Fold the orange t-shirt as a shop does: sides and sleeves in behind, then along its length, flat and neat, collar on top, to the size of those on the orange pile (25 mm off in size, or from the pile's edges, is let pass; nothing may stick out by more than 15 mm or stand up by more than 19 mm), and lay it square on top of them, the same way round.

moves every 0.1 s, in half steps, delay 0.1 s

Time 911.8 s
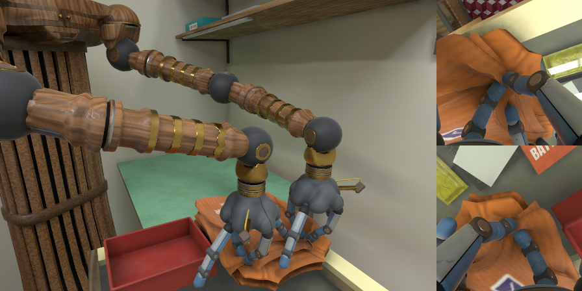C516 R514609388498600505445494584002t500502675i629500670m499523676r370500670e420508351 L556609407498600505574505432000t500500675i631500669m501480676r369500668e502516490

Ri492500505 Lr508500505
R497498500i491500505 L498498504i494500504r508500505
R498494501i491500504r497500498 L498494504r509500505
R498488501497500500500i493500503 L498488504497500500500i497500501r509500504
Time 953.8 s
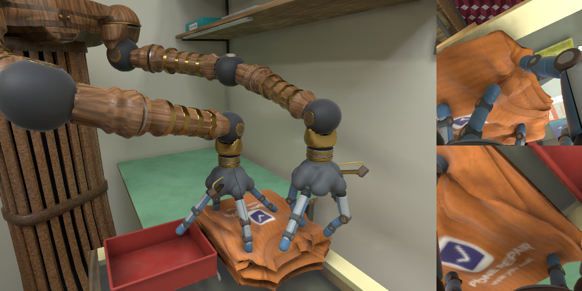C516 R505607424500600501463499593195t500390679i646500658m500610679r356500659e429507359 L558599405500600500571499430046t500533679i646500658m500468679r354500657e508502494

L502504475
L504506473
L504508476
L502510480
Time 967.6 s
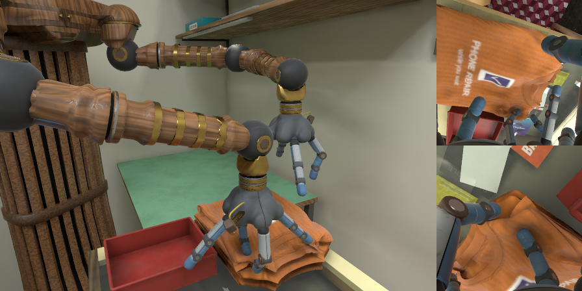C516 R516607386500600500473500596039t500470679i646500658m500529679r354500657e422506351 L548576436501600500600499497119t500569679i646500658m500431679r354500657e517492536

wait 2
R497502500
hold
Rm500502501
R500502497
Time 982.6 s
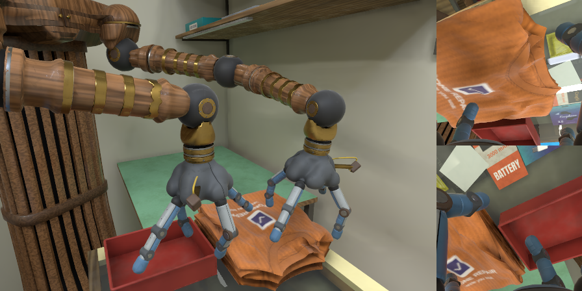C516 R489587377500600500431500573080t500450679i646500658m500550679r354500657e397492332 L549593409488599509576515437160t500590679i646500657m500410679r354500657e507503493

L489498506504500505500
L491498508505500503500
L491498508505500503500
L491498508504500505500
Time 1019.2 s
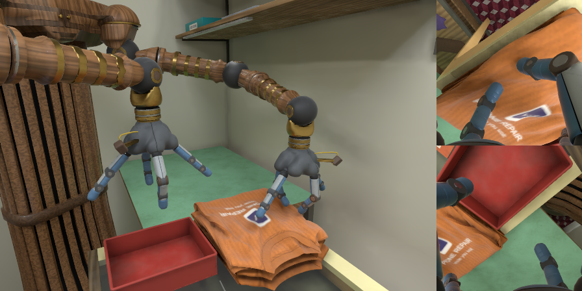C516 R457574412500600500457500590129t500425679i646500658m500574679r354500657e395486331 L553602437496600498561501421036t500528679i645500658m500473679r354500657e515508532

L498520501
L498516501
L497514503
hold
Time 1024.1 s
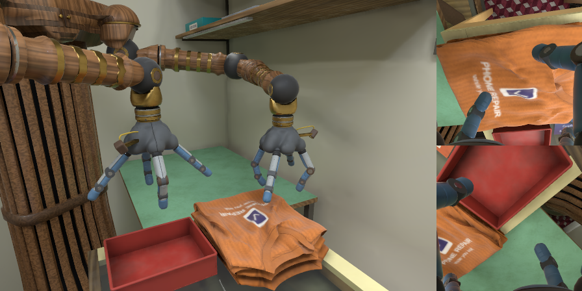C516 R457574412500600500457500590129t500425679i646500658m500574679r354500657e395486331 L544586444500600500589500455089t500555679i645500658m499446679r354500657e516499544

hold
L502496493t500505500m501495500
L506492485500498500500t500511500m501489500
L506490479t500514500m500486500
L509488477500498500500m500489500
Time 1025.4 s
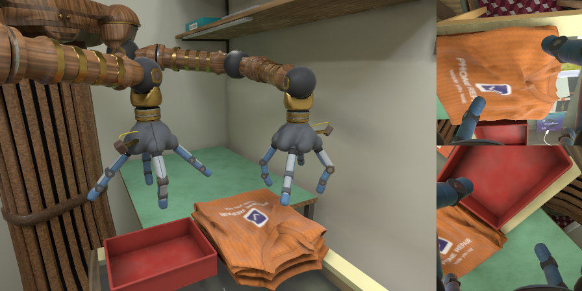C516 R457574412500600500457500590129t500425679i646500658m500574679r354500657e395486331 L551581429500600500592500460119t500569679i645500658m500431679r354500657e516497527

L509488480500498500500
L507490484499498498500
L502494493499498498500
hold
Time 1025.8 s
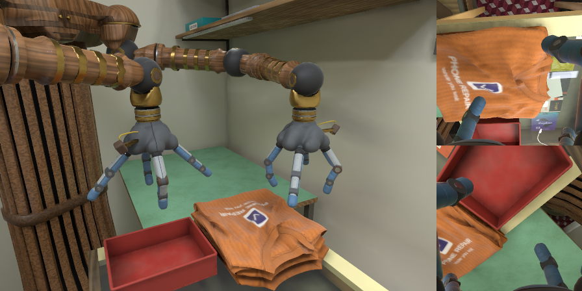C516 R457574412500600500457500590129t500425679i646500658m500574679r354500657e395486331 L553579425500600500592500462119t500569679i645500658m500431679r354500657e516496523

hold
L498498501
Lt500497500m500503500
L497502503500504500500t500492500m500508500
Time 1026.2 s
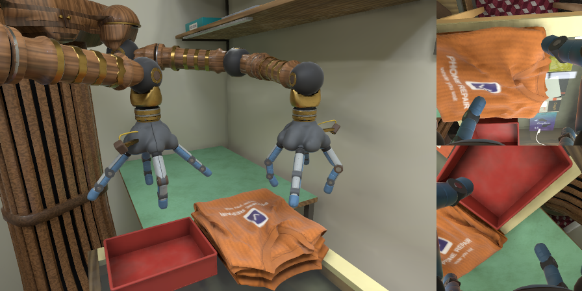C516 R457574412500600500457500590129t500425679i646500658m500574679r354500657e395486331 L553579425500600500592500462118t500569679i645500658m500431679r354500657e516496523

L497504505500506500500t500488500m500512500
L497506505500506500500t500488500m500512500
L497508505500506500500t500488500m500512500
L496508508500508500500t500488500m500513500
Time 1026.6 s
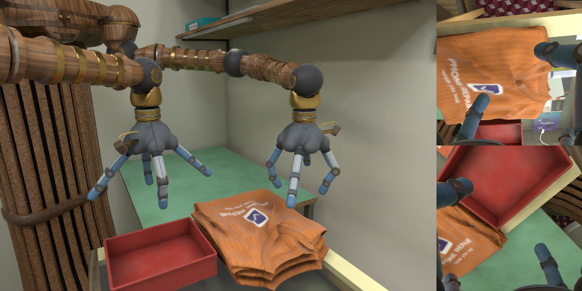C516 R457574412500600500457500590129t500425679i646500658m500574679r354500657e395486331 L553580426500600500591500457090t500554679i645500658m500444679r354500657e516497523

L496508508500508500500t500488500m500513500
L496510508500510500500t500488500m500513500
L496510508500510500500t500488500m500513500
L498510507500510500500t500488500m500513500
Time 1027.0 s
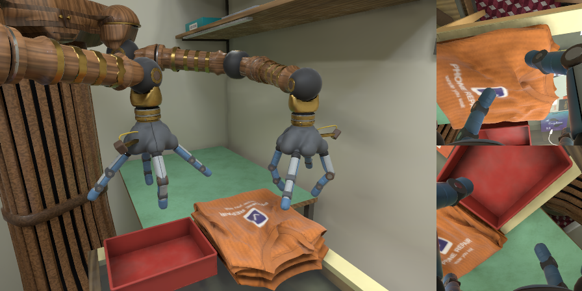C516 R457574412500600500457500590129t500425679i646500658m500574679r354500657e395486331 L553583427500600500587500451059t500539679i645500658m500460679r354500657e516498525

L498510507499510498500t500494500m500506499
L496512508499510498500t500495498i499500501m500508497r502500502
L496512508500510500500t500498500i501500500m500503500r501500500
L496510508500510500500t500496500m500504500
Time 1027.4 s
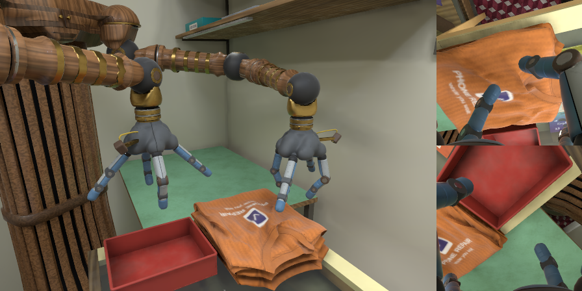C516 R457574412500600500457500590129t500425679i646500658m500574679r354500657e395486331 L553586428500600500583500444041t500530678i646500658m500470678r354500658e516500526

L496510508500510500500m500503501r500500499
L496512508500510500500t500495498i498500501m500508497r498500498
L496514508500510500500t500499500i501500499m500501500r495500495e499502493
L496514508500512500500i503500497r497500497e499504493
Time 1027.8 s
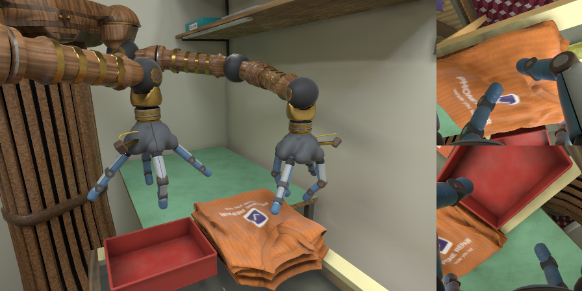C516 R457574412500600500457500590129t500425679i646500658m500574679r354500657e395486331 L552589430500600500578500438032t500526678i642500661m500475677r359500662e516501527

L498512507498512501500i503500497
L496512508498510501500i504500496r497500497
L498512510498510501500r497500497
L496512508498510501500
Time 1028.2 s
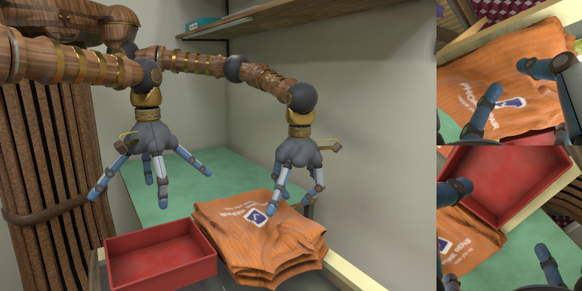C516 R457574412500600500457500590129t500425679i646500658m500574679r354500657e395486331 L552592431499600499573500431035t500527679i642500661m500472678r362500664e516502529

L498512507498510501500
L498512507498510501500
L498512507498508501500r494500495
L497510505498508501500
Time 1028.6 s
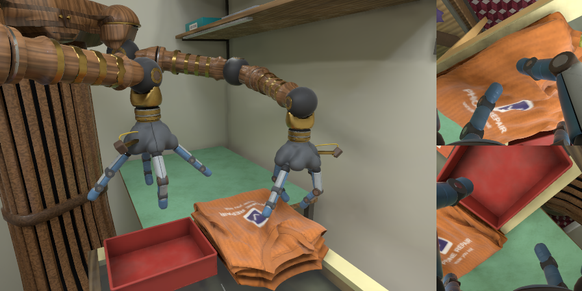C516 R457574412500600500457500590129t500425679i646500658m500574679r354500657e395486331 L552595433498600498568500426035t500527679i642500661m500472678r363500665e516505530

L497510505498508501500
L498510504500508500500r495500496
L499510506500508500500r495500496
L498508504498506501500r495500496
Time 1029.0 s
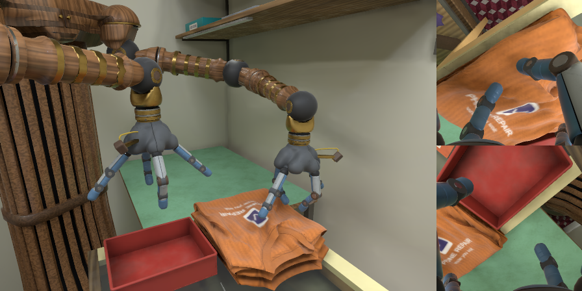C516 R457574412500600500457500590129t500425679i646500658m500574679r354500657e395486331 L552597433497600498563501422035t500527679i642500661m500472678r358500661e515506530

L498506504498506501500r496500496
L498502504
hold
hold
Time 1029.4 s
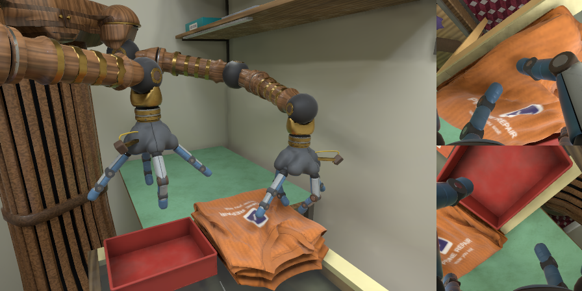C516 R457574412500600500457500590129t500425679i646500658m500574679r354500657e395486331 L552599434496600498561500421035t500527679i642500661m500472678r354500658e515507531

hold
L497504500
L497510500
L497514503
L497516503
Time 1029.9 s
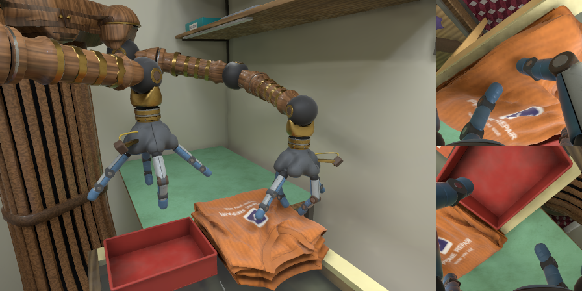C516 R457574412500600500457500590129t500425679i646500658m500574679r354500657e395486331 L552601434496600498561501421035t500527679i642500661m500472678r354500658e515508531

L498518501e497508484
L498518501
L498514501
L497512500
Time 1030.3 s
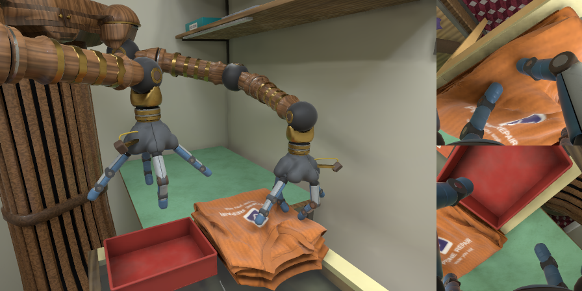C516 R457574412500600500457500590129t500425679i646500658m500574679r354500657e395486331 L552605434496600498561501421035t500527679i642500661m500472678r354500658e514510530

L498506501
hold
hold
hold
L498498501
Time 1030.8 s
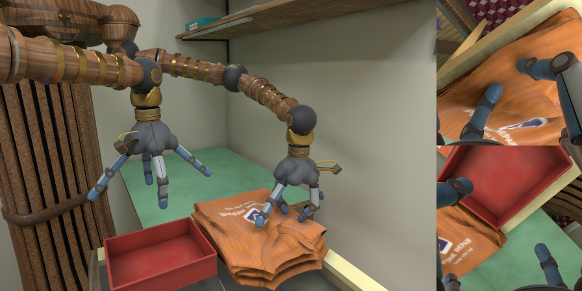C516 R457574412500600500457500590129t500425679i646500658m500574679r354500657e395486331 L552606434496600498561500421035t500527679i642500661m500472678r354500658e514511530

L501498502
L503498503
L503498503
L504498505
L504498505
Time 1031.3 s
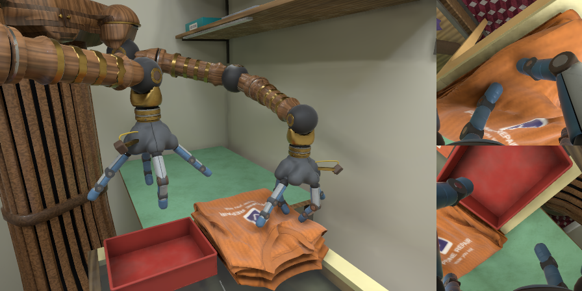C516 R457574412500600500457500590129t500425679i646500658m500574679r354500657e395486331 L553606434496600498561500421035t500527679i642500661m500472678r354500658e514511530

L505498506
L505498506
L505498503
L505498503
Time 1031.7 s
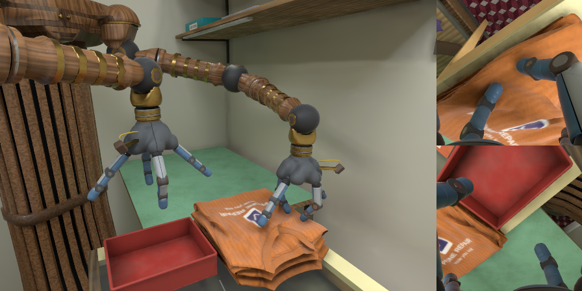C516 R457574412500600500457500590129t500425679i646500658m500574679r354500657e395486331 L555606435496600498561500421035t500527679i642500661m500472678r354500658e514511530

L504498505
L503498503
L503498503
hold
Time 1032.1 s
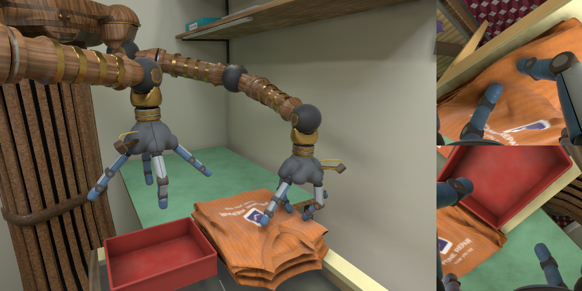C516 R457574412500600500457500590129t500425679i646500658m500574679r354500657e395486331 L556606436496600498561500421035t500527679i642500661m500472678r354500658e514511530

L500500503
hold
L498498501
hold
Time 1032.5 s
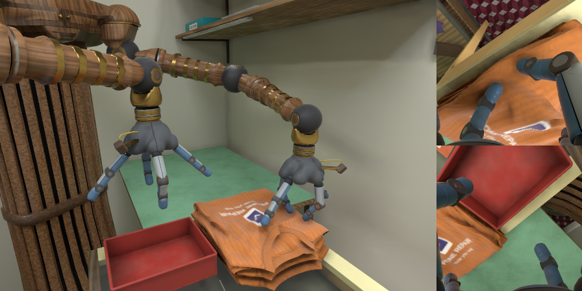C516 R457574412500600500457500590129t500425679i646500658m500574679r354500657e395486331 L556606436496600498561500421035t500527679i642500661m500472678r354500658e514511530

L498496501t500504500m500497500
L498488501t500509500m500491500
L497478503500498500500t500514500m500486500
L497472503t500516500m500483500
L497472503500498500500t500517500m500482500
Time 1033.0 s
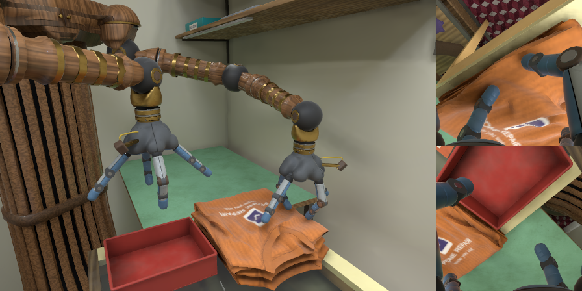C516 R457574412500600500457500590129t500425679i646500658m500574679r354500657e395486331 L556602436496600498561500421062t500542679i642500661m500460678r354500658e515509531

L497472503502494499500t500517500m500481500e504482492
L495472504502488499500t500513500
L493472504502486499500t500507500
L491472505500486500500
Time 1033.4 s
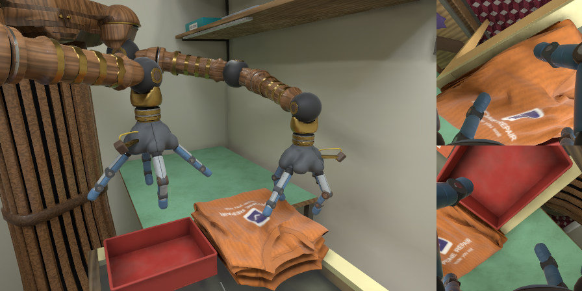C516 R457574412500600500457500590129t500425679i646500658m500574679r354500657e395486331 L556597437497600498567500426098t500559679i643500661m500442678r354500658e515505532

L488472507500484500500
L484474508502484499500
L481476508502484499500
L482478510502484499500
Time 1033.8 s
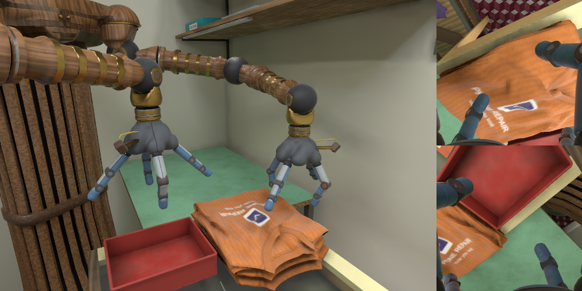C516 R457574412500600500457500590129t500425679i646500658m500574679r354500657e395486331 L553591438499600498576500435099t500560679i643500661m500441678r354500658e516503536

L480480511502486499500
L478482511502486499500e503486503
L478484511502486499500
L478486511500488500500
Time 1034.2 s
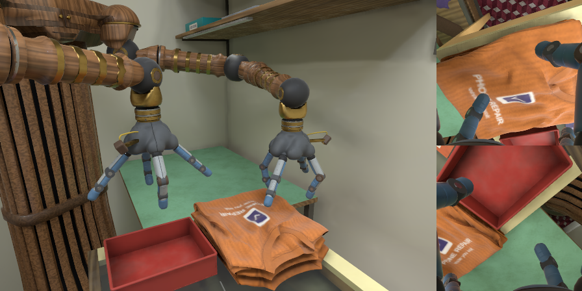C516 R457574412500600500457500590129t500425679i646500658m500574679r354500657e395486331 L549588440500600499583499444099t500560679i643500661m500441678r354500658e516500539

L479488509501490502500
L482490510501492502500
L488494505500494500500
L494498502
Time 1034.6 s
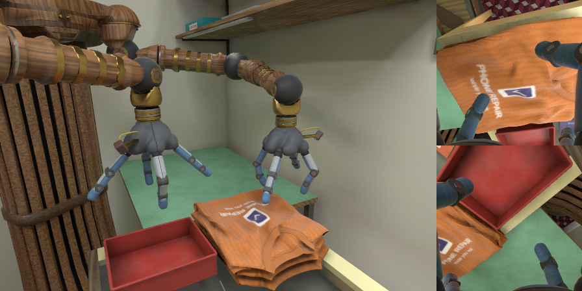C516 R457574412500600500457500590129t500425679i646500658m500574679r354500657e395486331 L545586442500600500586500449099t500560679i643500661m500441678r354500658e516499542

hold
hold
L502496493t500503500m500497500
L504492486500498500500t500509500m500491500
L508488481t500510500m500490500
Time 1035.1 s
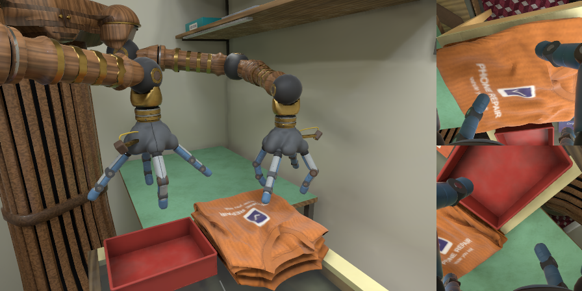C516 R457574412500600500457500590129t500425679i646500658m500574679r354500657e395486331 L546586441500600500586500450102t500561679i643500661m500439678r354500658e516499540

L509488477502496499500
L510488474502496499500
L510486471500496500500
L511486470499494498500
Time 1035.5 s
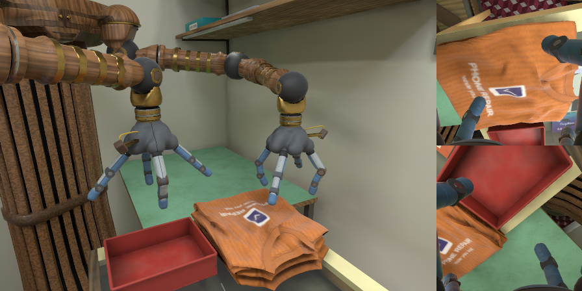C516 R457574412500600500457500590129t500425679i646500658m500574679r354500657e395486331 L548584435500600500588500452119t500570679i643500661m500431678r354500658e517498533

L511486470499494498500
L513486471500496500500e497492456
L513486471500496500500e497490453
L511488473499496498500
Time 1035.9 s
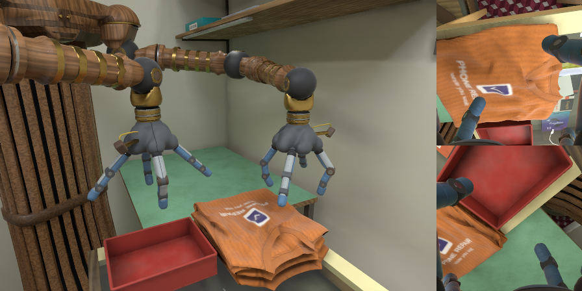C516 R457574412500600500457500590129t500425679i646500658m500574679r354500657e395486331 L552581428500600500590501456120t500570679i643500661m500431678r354500658e516496526

L508490475499496498500
L508488481
L506490485500498500500
L502494493
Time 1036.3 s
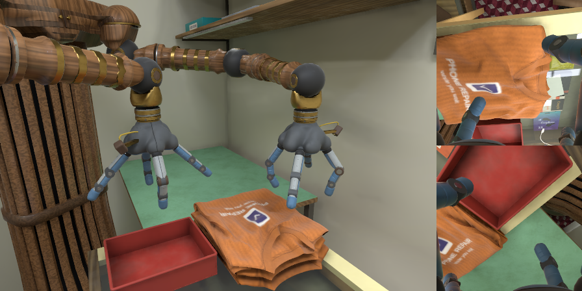C516 R457574412500600500457500590129t500425679i646500658m500574679r354500657e395486331 L554579423500600500591501458120t500570679i643500661m500431678r354500658e516496520

hold
hold
L499500498499500498500t500494500i503500497m500506500
L502504496499502498500t500489500m500511500
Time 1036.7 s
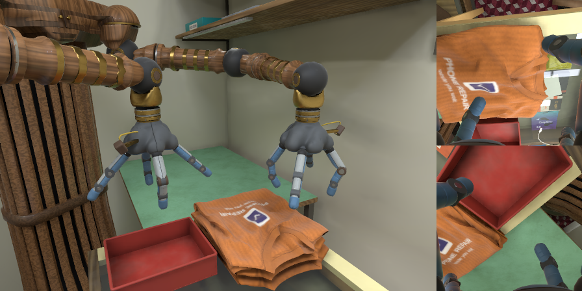C516 R457574412500600500457500590129t500425679i646500658m500574679r354500657e395486331 L554579423500600500591500458119t500570679i643500661m500431678r354500658e516496520

L502506493499504498500t500488500m500512500
L502506493499504498500t500488500i504500496m500512500
L502506493499504498500t500488500m500511500
L502508493499504498500t500488500m500511500
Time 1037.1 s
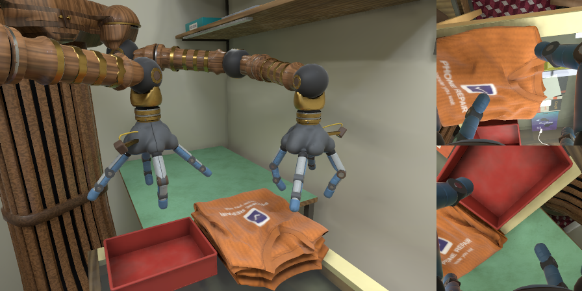C516 R457574412500600500457500590129t500425679i646500658m500574679r354500657e395486331 L555580421501600499590499456091t500555679i641500662m500445678r354500658e515497518

L504508492497504500500t500488500m500511500
L504508492497506500500t500488500m500511500
L504510492499506498500t500488500m500511500
L504510492497506497500t500489500m500511500
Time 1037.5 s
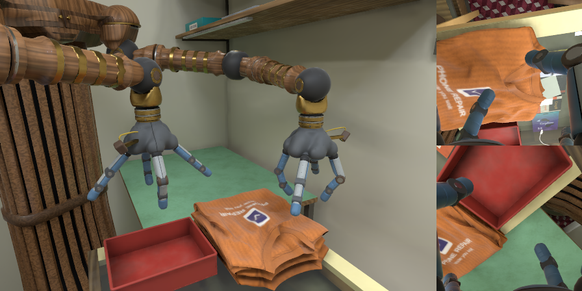C516 R457574412500600500457500590129t500425679i646500658m500574679r354500657e395486331 L557583419501600498588499452062t500539679i641500662m500458679r354500658e515499516

L504510492t500495500m500511500
L504510492499504498500t500496500m500505500
L502510490497506500500m500504500
L502512493496506498500t500495498i504500496m500505498r501500501
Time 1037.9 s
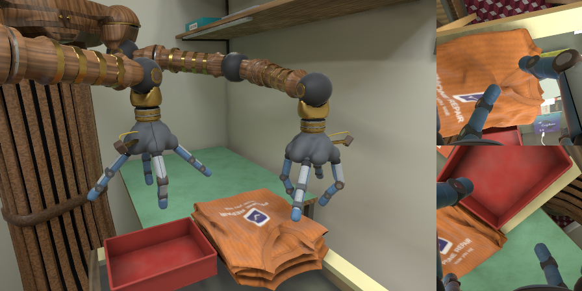C516 R457574412500600500457500590129t500425679i646500658m500574679r354500657e395486331 L558585416501600497586497449043t500531679i641500662m500468679r354500658e514501514

L503512495497506497500t500499500i505500496m500502500r499500500
L503512495499506498500t500501500i503500497
L502512493499506498500t500502501
L502512493497504497500i505500496e494506484
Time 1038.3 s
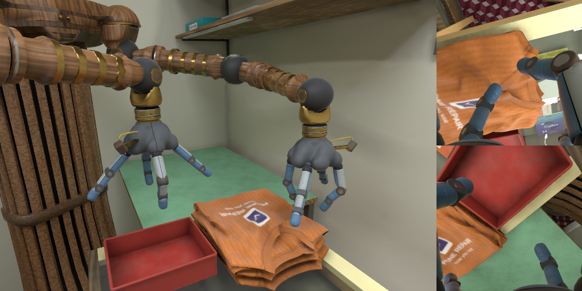C516 R457574412500600500457500590129t500425679i646500658m500574679r354500657e395486331 L559588414502600495584496445039t500529679i641500662m500470679r354500658e513503512

L504512492497504497500i505500496e493506485
L503512495497504500500e493510482
L502514496497506500500i503500497
L503512495497506497500
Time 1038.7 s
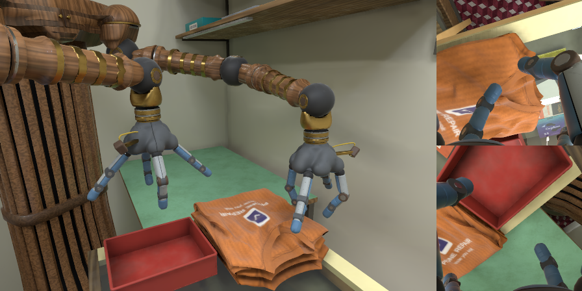C516 R457574412500600500457500590129t500425679i646500658m500574679r354500657e395486331 L560592412503600493582494442040t500530679i645500659m500470679r355500659e513504510

L502512496
L502512496499504498500i501500499
L502512496
L500510497499504498500
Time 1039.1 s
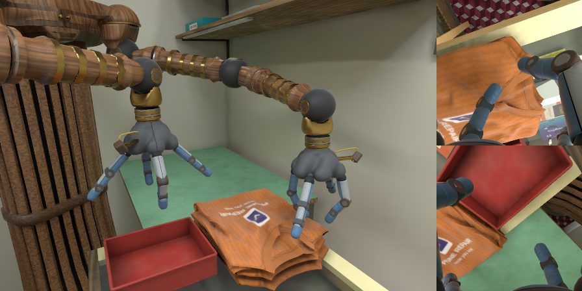C516 R457574412500600500457500590129t500425679i646500658m500574679r354500657e395486331 L561595411504600492579493439040t500530679i646500658m500470679r355500659e512506509

L500508497497504497500
L502508499
L502508499497502500500
L500508500497504500500
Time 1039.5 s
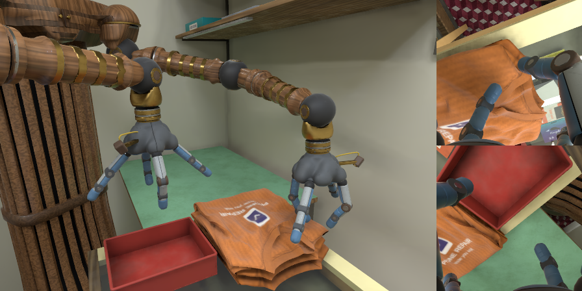C516 R457574412500600500457500590129t500425679i646500658m500574679r354500657e395486331 L562597410505600491578491438040t500530679i646500658m500470679r355500659e512507508

L498504501
L498500501
hold
hold
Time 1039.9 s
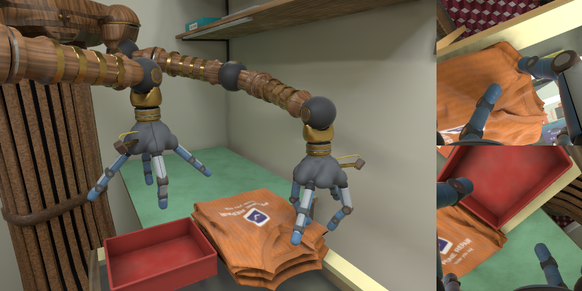C516 R457574412500600500457500590129t500425679i646500658m500574679r354500657e395486331 L562598410504599490577490437040t500530679i646500658m500470679r355500659e511508508

L497504503
L497512503
L497516503
L498518501
L498518501
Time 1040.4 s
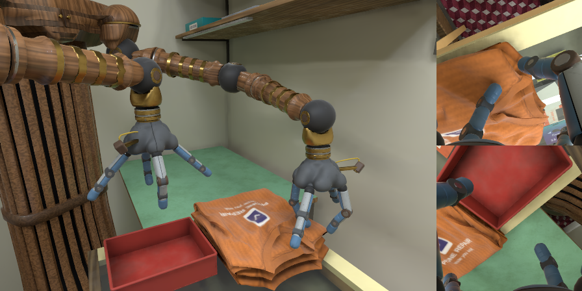C516 R457574412500600500457500590129t500425679i646500658m500574679r354500657e395486331 L562601410504599490577490437040t500530679i646500658m500470679r355500659e511510508

L497520503
L498518504
L498514501
L498506501
